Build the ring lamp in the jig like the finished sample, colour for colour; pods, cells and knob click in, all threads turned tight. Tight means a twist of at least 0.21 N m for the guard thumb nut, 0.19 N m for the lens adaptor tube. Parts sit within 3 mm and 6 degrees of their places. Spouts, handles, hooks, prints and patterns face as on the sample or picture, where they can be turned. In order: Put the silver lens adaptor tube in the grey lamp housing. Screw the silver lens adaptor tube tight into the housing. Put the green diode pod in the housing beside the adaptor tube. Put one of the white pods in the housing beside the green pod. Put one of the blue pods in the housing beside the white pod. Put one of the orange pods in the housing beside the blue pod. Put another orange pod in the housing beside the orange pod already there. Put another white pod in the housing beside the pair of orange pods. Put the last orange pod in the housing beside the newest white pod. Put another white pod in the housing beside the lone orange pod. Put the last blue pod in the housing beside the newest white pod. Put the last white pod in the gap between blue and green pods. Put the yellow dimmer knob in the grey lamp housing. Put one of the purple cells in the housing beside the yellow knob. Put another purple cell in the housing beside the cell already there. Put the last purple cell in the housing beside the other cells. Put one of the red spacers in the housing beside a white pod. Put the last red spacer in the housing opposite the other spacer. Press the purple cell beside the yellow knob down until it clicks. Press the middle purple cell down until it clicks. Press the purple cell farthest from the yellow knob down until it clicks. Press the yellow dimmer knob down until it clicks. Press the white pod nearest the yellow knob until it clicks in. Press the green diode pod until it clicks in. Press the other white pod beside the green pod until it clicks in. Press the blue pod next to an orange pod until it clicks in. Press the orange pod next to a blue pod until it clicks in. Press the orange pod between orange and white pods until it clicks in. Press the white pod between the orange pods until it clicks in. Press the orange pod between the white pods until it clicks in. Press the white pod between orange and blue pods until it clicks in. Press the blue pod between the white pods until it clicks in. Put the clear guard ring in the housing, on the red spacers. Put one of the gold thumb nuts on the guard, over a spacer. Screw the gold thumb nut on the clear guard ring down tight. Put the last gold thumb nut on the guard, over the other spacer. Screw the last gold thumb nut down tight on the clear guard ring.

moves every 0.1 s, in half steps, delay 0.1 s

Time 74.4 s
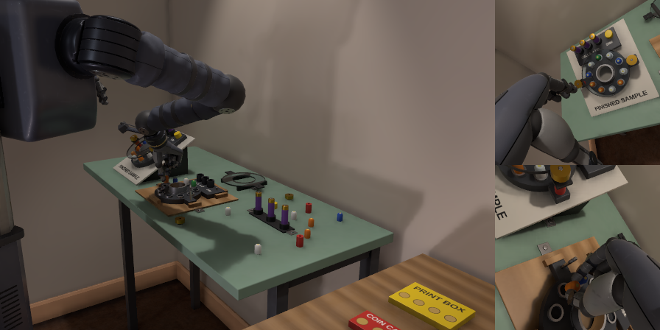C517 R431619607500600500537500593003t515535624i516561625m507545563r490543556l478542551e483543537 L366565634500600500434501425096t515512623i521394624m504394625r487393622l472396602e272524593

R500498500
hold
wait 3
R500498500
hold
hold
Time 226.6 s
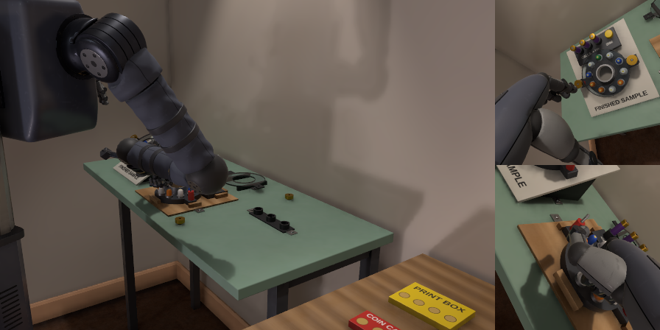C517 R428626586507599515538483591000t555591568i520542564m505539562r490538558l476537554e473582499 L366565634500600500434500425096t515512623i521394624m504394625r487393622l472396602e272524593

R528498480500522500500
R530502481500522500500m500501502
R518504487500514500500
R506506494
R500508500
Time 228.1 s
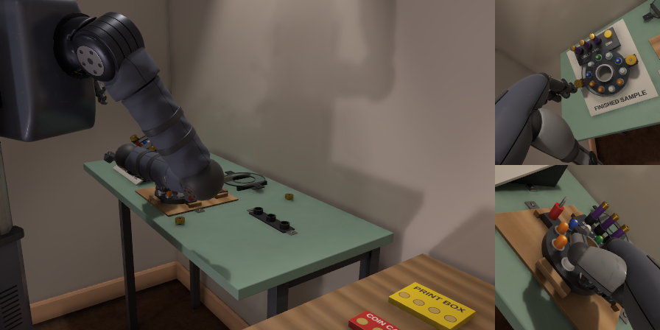C517 R433629582511598519551478583000t555591568i520542564m505541564r490538558l476537554e472583494 L365565633501600501434501425096t515512623i521394624m504394625r487393622l472396602e272523592

R501532493e504498501
R501514496m501498498e506496506
R501498499m501499497e506496506
R504484499496502504500m501501496
R517482500499510501500m500503497
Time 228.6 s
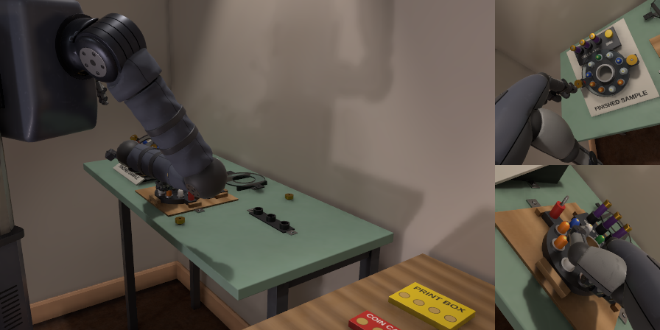C517 R433627582509598515551483584000t555591568i520542564m506539562r490538558l476537554e473583496 L366565634500600500434500425096t515512623i521394624m504394625r487393622l472396602e272524593

R530490501500518500500m499502500
R537498503499524501500m499500502
R535502504499522501500m499499503
R523504503500514500500m500500502
R508508500
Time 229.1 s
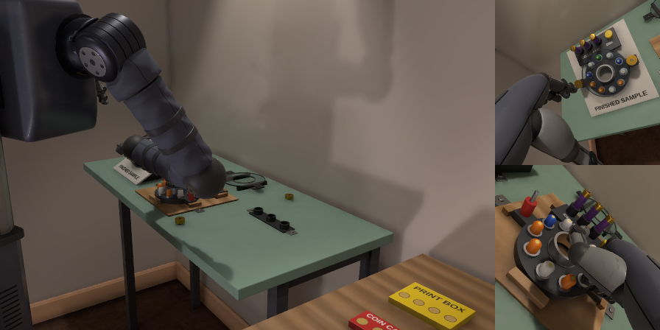C517 R441626583511599512565483574000t555591568i520542564m505540564r490538558l476537554e472583496 L366565634500600500434500425096t515512623i521394624m504394625r487393622l472396602e272524593

R500508500
R499510499
R500518497
R500528494
R500540492e499502493
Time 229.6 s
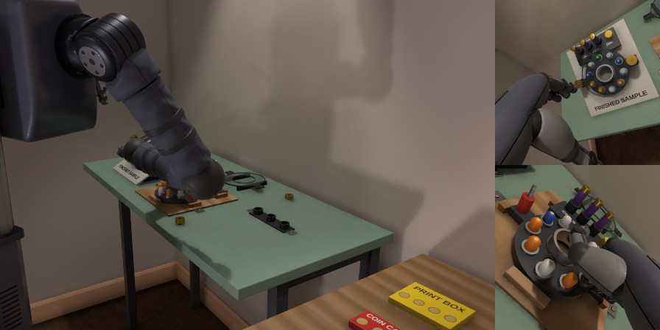C517 R441628583512598514565482574000t555591568i520542564m506540563r490538558l476537554e472583495 L366565634500600500434501425096t515512623i521394624m504394625r487393622l472396602e272523593

R500552489m499500501e497504492
R500552489e497506492
R500552489m499499501
R501552490
Rm500499499
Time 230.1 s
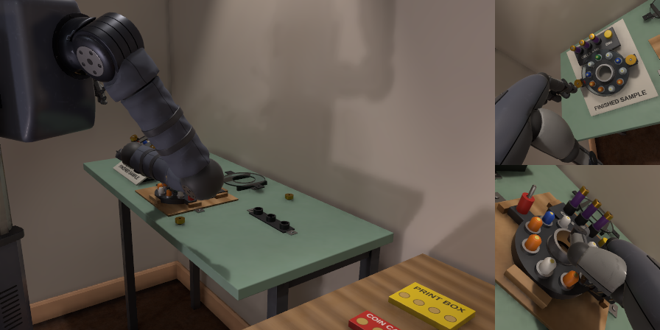C517 R441629583514598517565478573000t555591568i520542564m505540564r490538558l476537554e472583495 L365565633501600501434501425096t515512623i521394624m504394625r487393622l472396602e272524593

R501550490
R501534493m501500498
R500516497m501500498
R500498500m502500497
R500484500496502504500
R504482504500514503500m500500499
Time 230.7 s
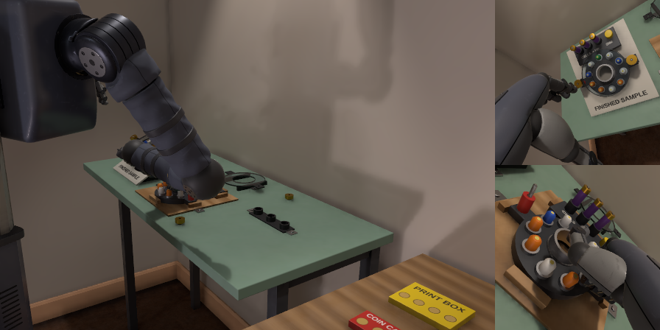C517 R441628583512598513565482574000t555591568i520542564m507540562r490538558l476537554e472583496 L366565634500600500434500425096t515512623i521394624m504394625r487393622l472396602e272524593

R506490508500526503500m499500501
R509500511499532501500m499500502e469508526
R509502514500534500500e468506530
R510500515500534500500
R510500513500532500500
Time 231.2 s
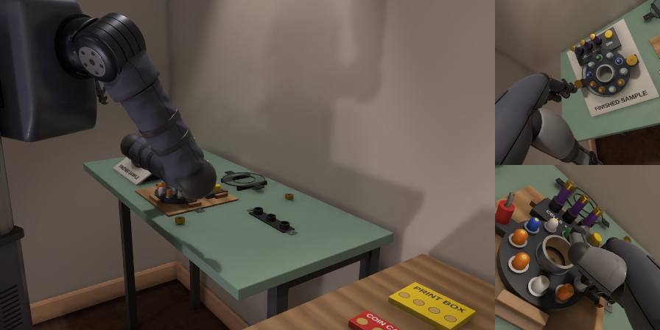C517 R443626585514599510582483555000t555591568i520542564m506540564r490538558l476537554e464585503 L366565634500600500434501425096t515512623i521394624m504394625r487393622l472396602e272523593

R510500510500532500500
R509500511499534499500
R510500513499534499500
R510500513501534499500
R510500513501532499500
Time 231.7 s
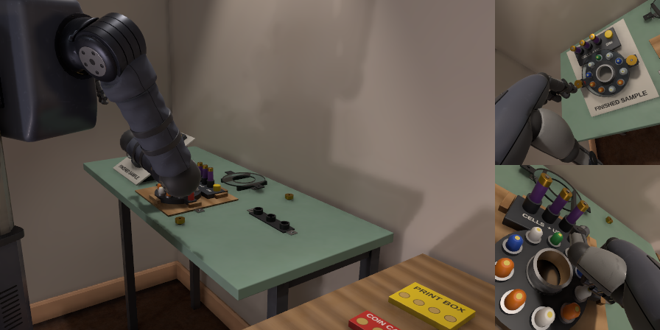C517 R446626588516599504595483527000t555591568i520542564m506540564r490538558l476537554e454587510 L366565634500600500434501425096t515512623i521394624m504394625r487393622l472396602e272523593

R510500513500532500500
R510500513500534500500
R509500511500532500500
R506504508500520500500e489492523
R503506503e499496510
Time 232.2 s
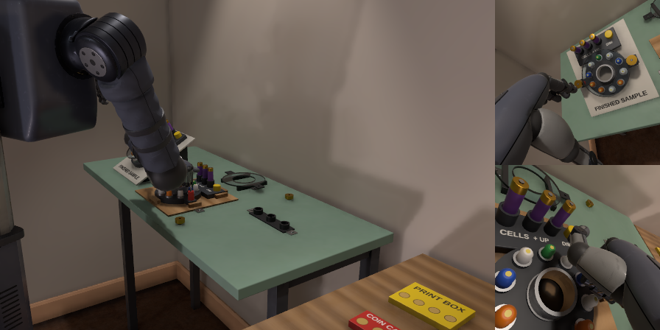C517 R449626591517599500599483498000t555591568i520542564m506540564r490538558l476537554e447585518 L366565634500600500434501425096t515512623i521394624m504394625r487393622l472396602e272524593

R501508499
R501508499
R500516497
R499526496
R497536494m499500500
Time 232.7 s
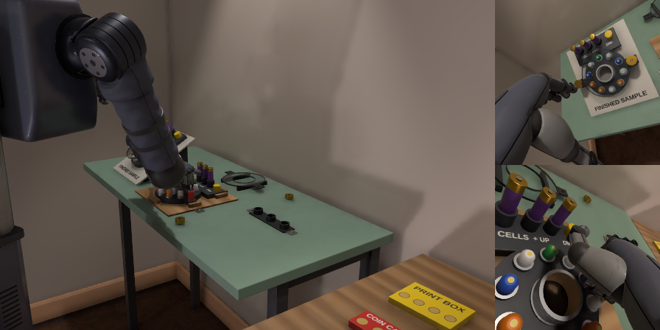C517 R449628592517598500598483497000t555591568i520542564m506540564r490538558l476537554e447585518 L366565634500600500434501425096t515512623i521394624m504394625r487393622l472396602e272523593

R497548494m499500500
R499548496
R500548494
Rm500499497
hold
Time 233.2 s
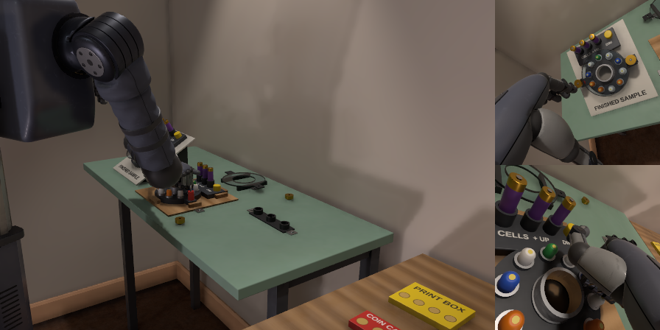C517 R449628591520598501598480497000t555591568i520542564m505541565r490538558l476537554e446585518 L365565633501600501434501425096t515512623i521394624m504394625r487393622l472396602e272523592

Rm500498496e503504491
Rm500498495e523494503
Re543482514
Rm501498495e547476521
Rm501499496e544470524
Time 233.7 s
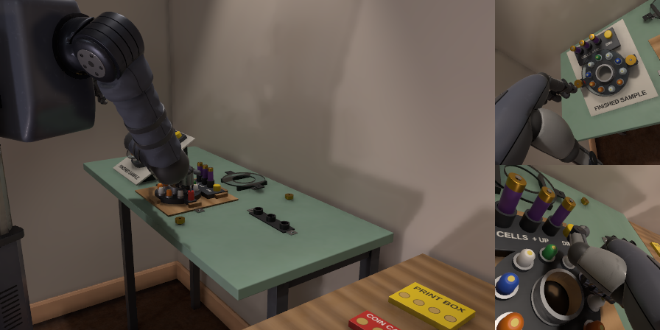C517 R450628591520598501598480497000t555591568i520542564m505540563r490538558l476537554e454580522 L365565633501600501434501425096t515512623i521394624m504394625r487393622l472396602e272523593

Rm501500497e538468527
Rm500501498e534464528
Rm499501500e529462531
R494548494m499501500e523462531
Rm498500501e517460531
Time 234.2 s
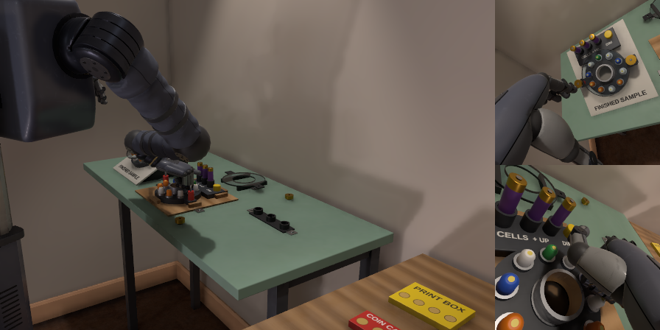C517 R449628591520598501598480497000t555591568i520542564m506541563r490538558l476537554e464568533 L365565633501600501434501425096t515512623i521394624m504394625r487393622l472396602e272523592

Re513458532
R499548496497498509500m499498500e509454534
Rm500497499e502454535
Rm501496498e495454534
Rm502497497e489454534
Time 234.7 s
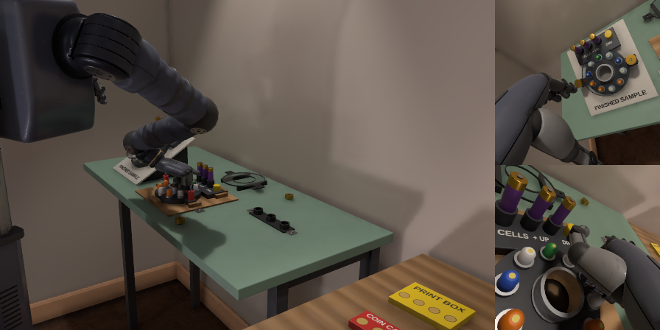C517 R449629591521598500598479497000t555591568i520542564m505540565r490538558l476537554e467552544 L365565633501600501434501425096t515512623i521394624m504394625r487393622l472396602e272524592

R499538496m502498496e490460527
R497522497m502501495e499476513
R496506499m501503496
R497490500m500504497
R496472499m498504499
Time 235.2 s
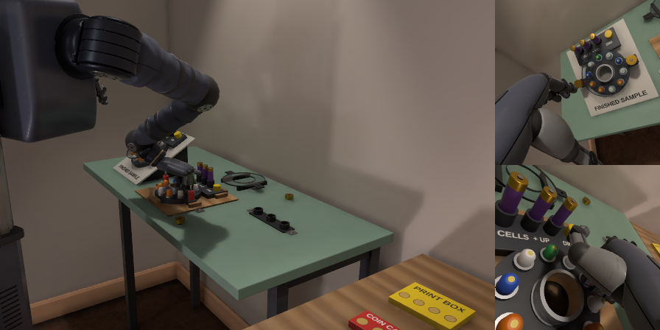C517 R449628592518598499598482498000t555591568i520542564m507541561r490538558l476537554e467543548 L366565634500600500434500425096t515512623i521394624m504394625r487393622l472396602e272524593

R499456499m498501502
R500442500m499499503
R501428501m500497503
R507422507e521450504
R514422514e518446504
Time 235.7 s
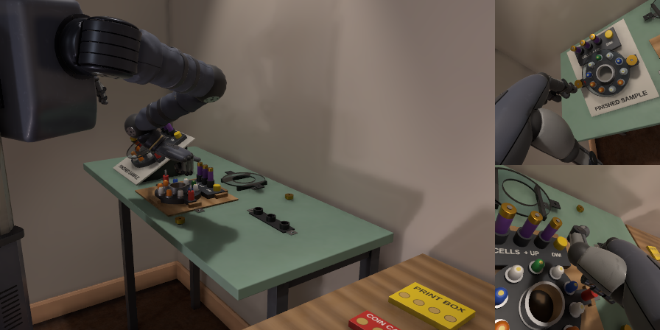C517 R449613592517599500599483498000t555591568i520542564m505541564r490538558l476537554e473534548 L366565634500600500434501425096t515512623i521394624m504394625r487393622l472396602e272524592

R517436517e516456501
R519460518
R516484515
R509496508
hold
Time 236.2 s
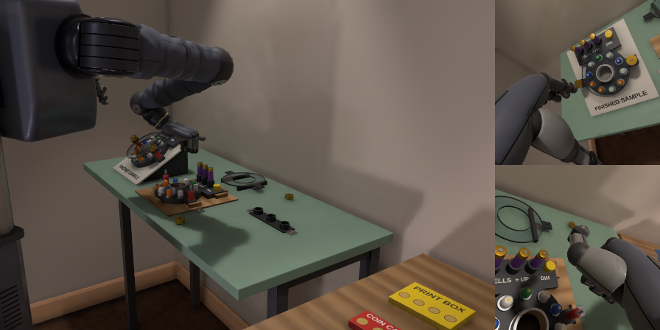C517 R453601596517599500599483498000t555591568i520542564m505540564r490538558l476537554e475527548 L366565634500600500434500425096t515512623i521394624m504394625r487393622l472396602e272523593

hold
hold
hold
hold
R499502499
R499502499
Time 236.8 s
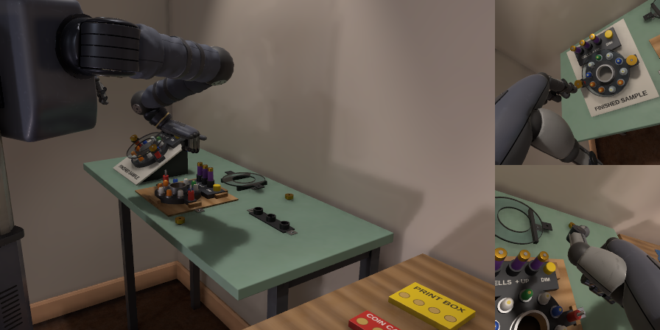C517 R453601596517599500599483498000t555591568i520542564m505540564r490538558l476537554e475527548 L366565634500600500434500425096t515512623i521394624m504394625r487393622l472396602e272523593

R500502500
hold
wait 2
Rt510495506i500495512m500499504
Rt521475523i500501540m500498521r500500502l500500501
Rt514448542i502530559m500526552r500501504l501501502
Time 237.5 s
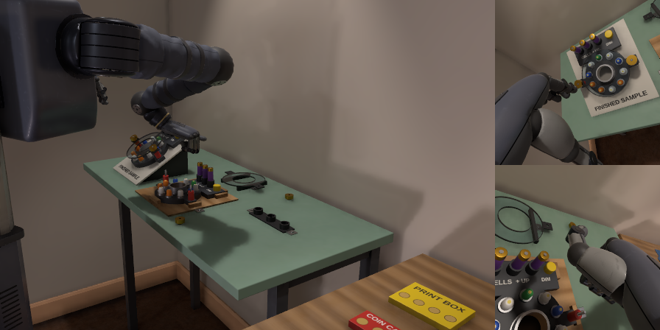C517 R453602596517599500599483498000t565585575i519536579m505538571r490538559l476537554e475527548 L366565634500600500434500425096t515512623i521394624m504394625r487393622l472396602e272523593

Rt481424549i504563547m501559555r500501505l502501504
Rt443426535i506561521m501559537r500501504l502501504
Rt445445513i501537500m501539510r500502504l502501503
Rt469471500i500514497m500519500
Rt489488497m500510499
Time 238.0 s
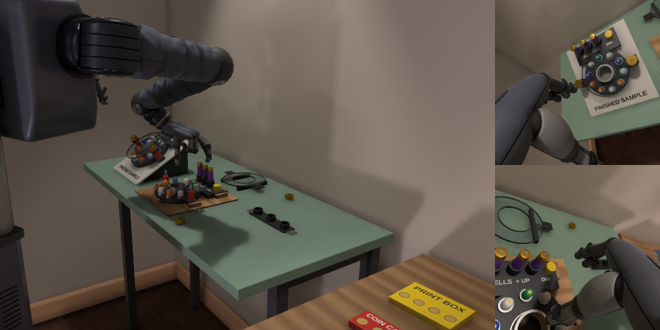C517 R453602596517599500599483498095t520492624i525604625m506600626r490540565l478538559e475527548 L366565634500600500434500425096t515512623i521394624m504394625r487393622l472396602e272523593

R501500501t495505500i499494500m500496499
R516498515t496513501i499486501m500489499
R533494532500496500500i500487501m500488500
R548494548499484504500t500511500i500488500m500488500
R558498558499474507500t500511500i500488500m500488500e523478489
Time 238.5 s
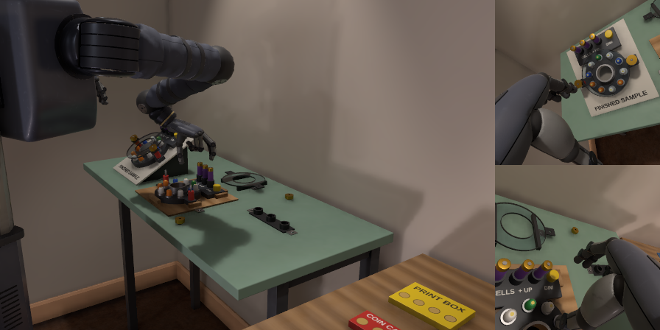C517 R459601602516599500599484503074t515502625i524590626m506591625r490540566l479539559e477526548 L366565634500600500434501425096t515512623i521394624m504394625r487393622l472396602e272523593

R564502563497468509500t500512500i500489500m500488500e524480487
R564508563499466510500t500511500i500491500m500490500e524488484
R563518562499468510500t500503500i500495500m500495500e517500489
R560530559497468509500t500503500i500497500m500497500
R551548551497466509500t500498500i500499500m501500500
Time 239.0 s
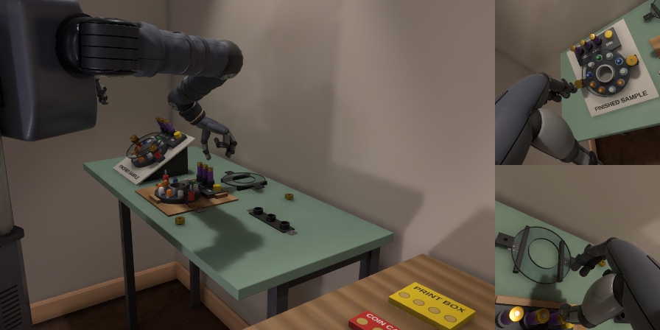C517 R476605619507600500594493532048t515514625i524577626m506578625r490540566l479539559e481524545 L366565634500600500434500425096t515512623i521394624m504394625r487393622l472396602e272524592

R541560541500466508500t501508499i500495499m500496499r500500499
R526560525500468508500t500503500i500499500m500499500r499500500
R511548511500470508500t500509499i500496499m500496499r500500499
R503526503500480506500t500499500i500502500m500501500r500500501
Rt500498500
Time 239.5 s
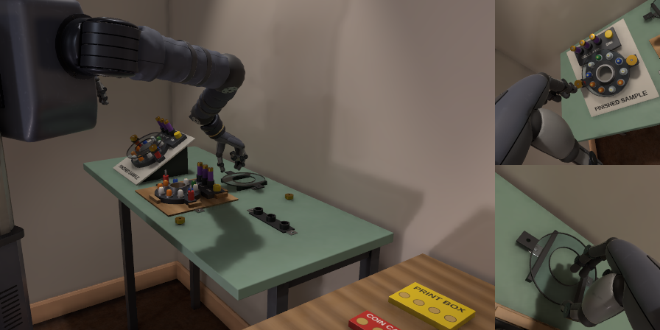C517 R482617625500600500583500556038t515521624i524574625m506574624r490540565l479539559e483531542 L366565634500600500434501425096t515512623i521394624m504394625r487393622l472396602e272524593

R499502499m500502501
hold
hold
hold
R500520500e492508503
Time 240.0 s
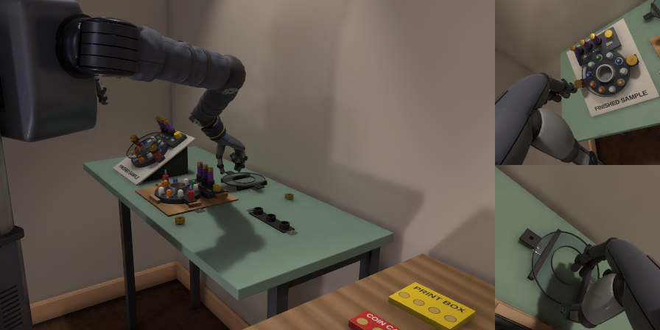C517 R482617625500600500583500556044t515517624i524576625m506576625r490540566l479539559e483531542 L366565634500600500434500425096t515512623i521394624m504394625r487393622l472396602e272524593

R500540503500498500500e482520507
R500544503
R499534501
R500524500
R501516499
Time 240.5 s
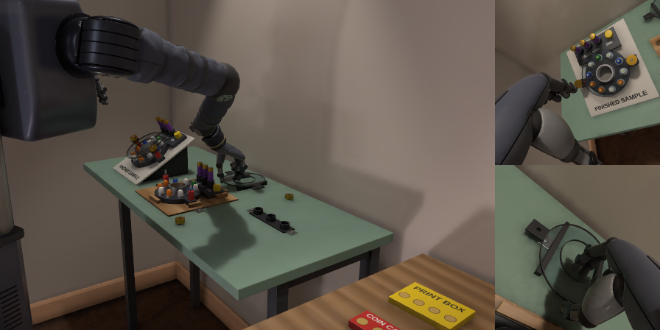C517 R482627625500600500582500557044t515517624i524576625m506576625r490540566l479539559e479537543 L366565634500600500434500425096t515512623i521394624m504394625r487393622l472396602e272523592

hold
R499502499
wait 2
R500500500
hold
Rt500505500i500496500m500495500
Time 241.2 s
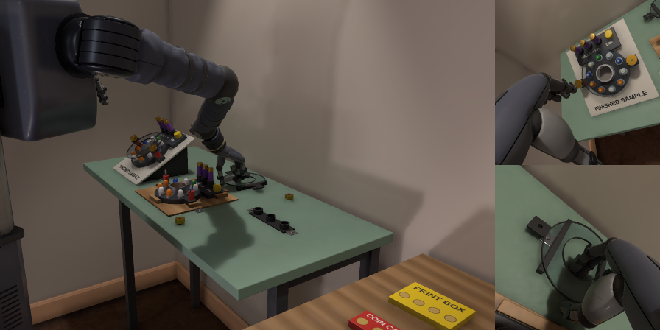C517 R482628625500600500582500557044t515517624i524576625m506576625r490540566l479539559e478538543 L366565634500600500434500425096t515512623i521394624m504394625r487393622l472396602e272523592

hold
Rt500505500i500496500m500495500
Rt500504500i500496500m500495500
Rt500504500i500496500m500495500
Ri500496500m500495500
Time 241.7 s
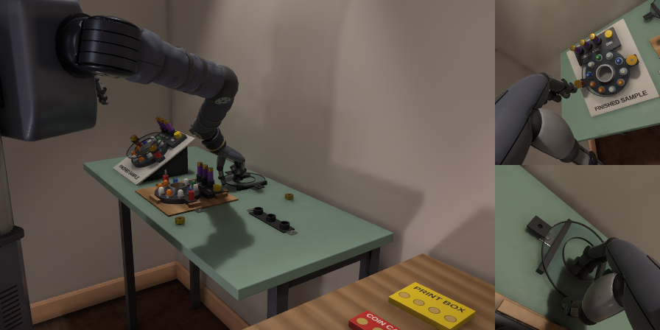C517 R482628625500600500582500557032t515523624i524570625m506570626r490540566l479539559e478538543 L366565634500600500434501425096t515512623i521394624m504394625r487393622l472396602e272523592

Rt500501500i500501500m500499499
Rt500507499i500498500m500497499r500500499
Rt501514497i499495499m500494498r500500497l500500498
Rt501518495i499492498m500492497l501500497
R500486500m499491497r500500497
R500464500t501517496i499491498m499490497r500500497l501501497
R497440497r500500497
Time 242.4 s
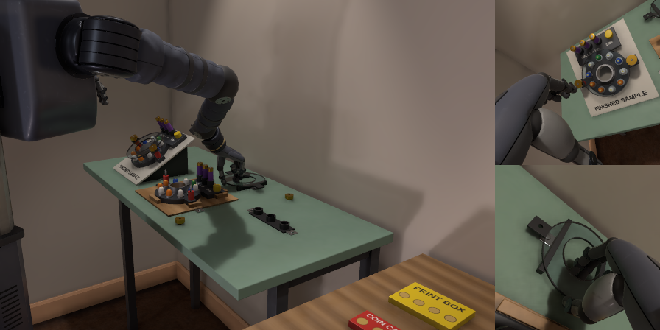C517 R482626625500600500582500557028t515525624i523569625m506569625r490540563l479539557e480536543 L366565634500600500434500425096t515512623i521394624m504394625r487393622l472396602e272523592

R489422492r500500497l500500498e531444491
R472420480r500500497l500500498e528440494
R453432465
R436450454i500493498r500501497l500501498
R428464448
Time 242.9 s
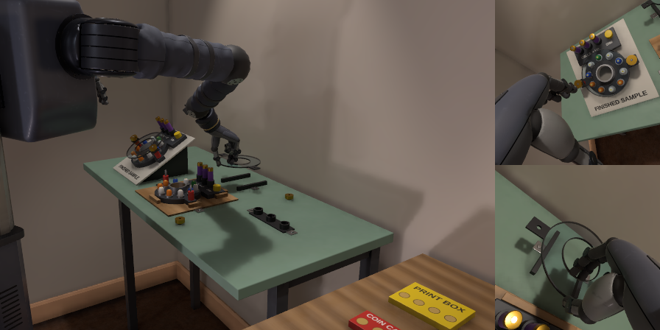C517 R474607620500600500582500557028t515525624i523568625m506568626r491540559l479540553e487523540 L366565634500600500434500425096t515512623i521394624m504394625r487393622l472396602e272524593

R425474448e501480501
R423482447499502501500r499501499l500501499e494484506
R422488445e490492510 Le500500500
R420494444e489500511
R422500445r500501499l500501499e482508516
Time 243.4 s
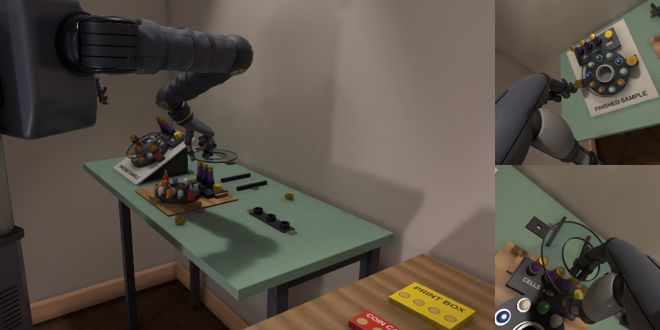C517 R454602606500600500583500556028t515525624i523568625m506568626r490542557l478541551e486520541 L366566634500600500434500425096t515512623i521394624m504394625r487393622l472396602e272524593

R420504447e475512520
R423516447e470520521
R428530448e463532523
R442536459
R464542473
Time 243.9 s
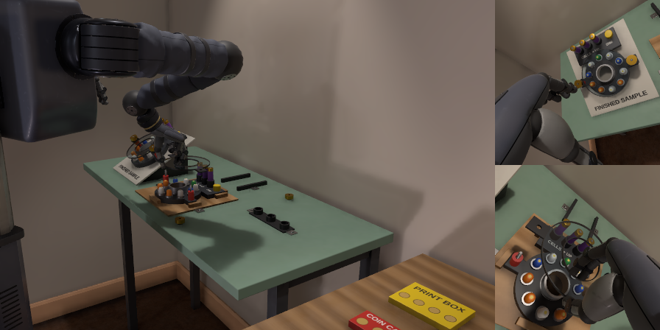C517 R433606592500600500583500556028t515525624i523568625m506568626r490542556l478542551e478526546 L366565634500600500434501425096t515512623i521394624m504394625r487393622l472396602e272523593

R486534489
R497516497t500512497i500496499m500493497r500501500
hold
hold
hold
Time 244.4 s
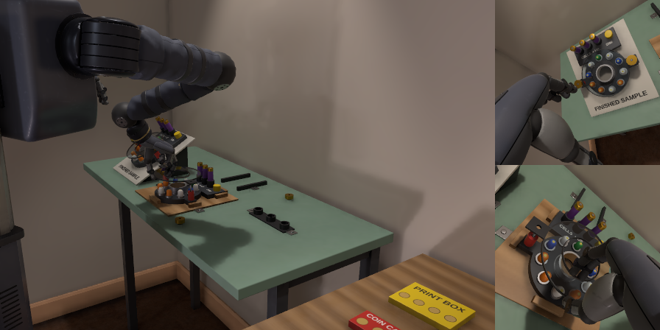C517 R430612590500600500583500556029t515525624i524569625m507568625r490543556l478542551e477530547 L366565634500600500434500425096t515512623i521394624m504394625r487393622l472396602e272523593

hold
hold
R500498500
hold
R500498500
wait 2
R500506500503504497500
R499512501503508494500
R499512501503506494500t502512497m499492498
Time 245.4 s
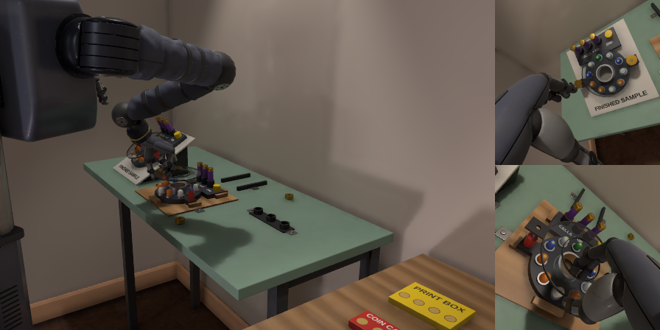C517 R430612590501600501584499555029t515525624i524569625m507569625r490543556l478542551e475531548 L366565634500600500434500425096t515512623i521394624m504394625r487393622l472396602e272523592

R500510500
R501508499
R501510499
R500518500e500520494
R499524499e500536489
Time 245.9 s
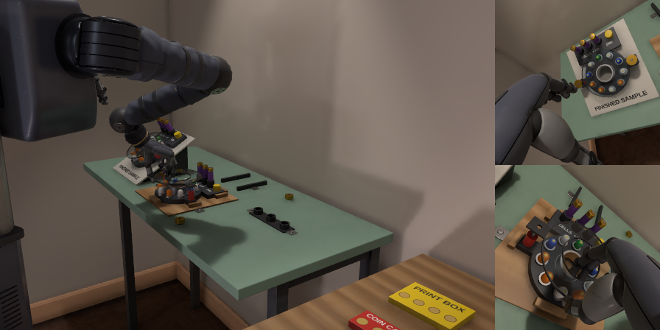C517 R430615590503600502585497553029t516525624i524569625m507568626r490543556l478542551e474534547 L366565634500600500434501425096t515512623i521394624m504394625r487393622l472396602e272523593

R499520499
R500512500
R500506500
hold
hold
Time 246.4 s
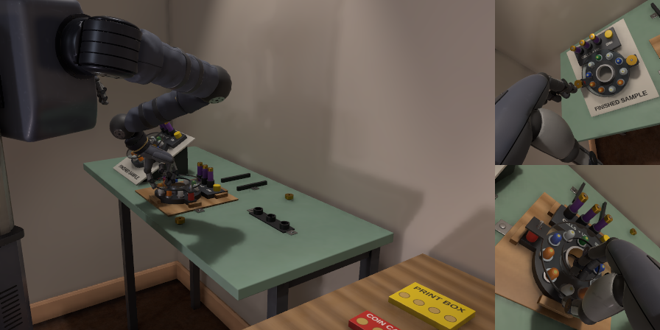C517 R430619590503600502585497553029t516525624i524569625m507568626r490543556l478542551e474538546 L366565634500600500434501425096t515512623i521394624m504394625r487393622l472396602e272523593

hold
Rt500506499i500498500m500496499
Rt500501500i500499500m500499500
Rt500498500i500501500m500502500
Rt500497500i500503500m500503500
Rt500497500i500504500m500504500
Rt500495500i500506500m500507500r500499502l500499501
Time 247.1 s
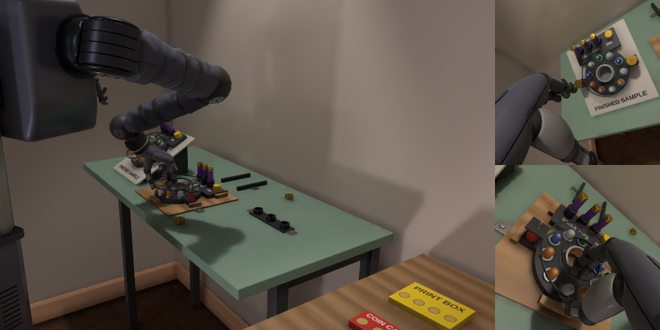C517 R430619590503600502585497553035t515521624i524572625m507572626r490543556l478542551e474538546 L366565634500600500434501425096t515512623i521394624m504394625r487393622l472396602e272523593

Ri500504500m500505499r500500504l501498505
Rr500499505l500498504
Ri500501500r500497505l501498504
Rr500497504l500499504
R500490500r500498503
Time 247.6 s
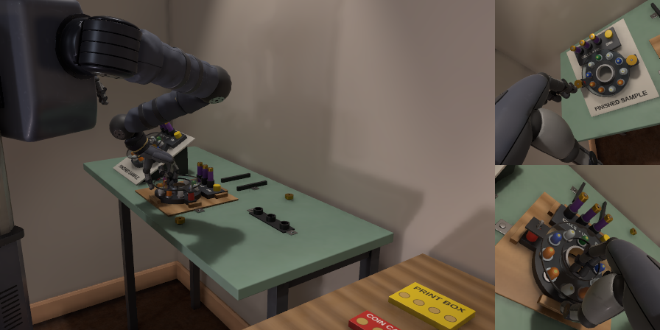C517 R430619590503600502585497553044t515517624i524576625m507577625r490540563l479539556e474538546 L366565634500600500434501425096t515512623i521394624m504394625r487393622l472396602e272523593

R501472499r500500502l500500503
R503454494r500500502
R508440486
R513448479e524468493
R513470473r500501501e524478490
